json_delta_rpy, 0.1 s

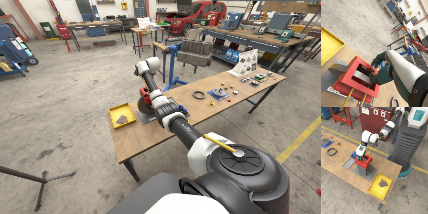R 678 -382 294, -1 -10 -99, 99 -12 0, 25, tips 15 27 124, 24 66 125, 7 67 125, -10 40 66, -21 39 59. Base. Head -35 44. Camera 65 -52 748, 57 -41 -71, -58 -81 0

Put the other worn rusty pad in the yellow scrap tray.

{"arm": {"position": {"x": 0.0, "y": -0.1, "z": -1.1}}}
